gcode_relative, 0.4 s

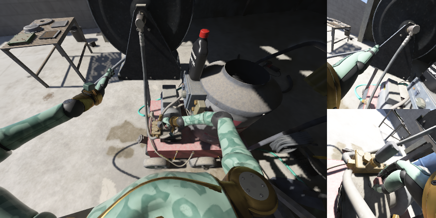R 454 -123 557, -1 0 -100, 86 51 -1, 21, tips 12 22 105, 17 55 105, 4 57 105. L 521 63 932, 25 -91 -34, -97 -26 0, 24, tips 47 -87 62, 22 -120 81, 3 -129 86. Head -14 54. Camera 127 -18 1250, 56 -14 -82, -25 -97 0

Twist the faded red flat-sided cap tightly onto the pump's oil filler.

T1 G91 G1 X-0.4 Y0.0 Z-0.5 A0.0 B0.0 C0.0 S6.3
T1 M100 (thumb) 1.3 -0.3 -0.7
